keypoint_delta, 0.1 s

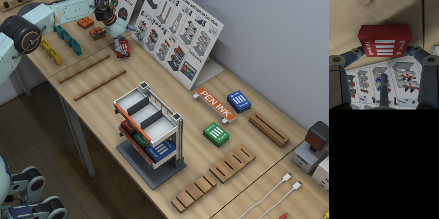R -167 1171 1286, 43 90 7, 30 -21 93, 88, tips 0 -51 147, 47 28 147, -43 25 146. Base. Camera 2062, -1 79 62, 100 1 0

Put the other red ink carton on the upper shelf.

R500500500512491538488508462t500520496i471481493m526485493 B500500500
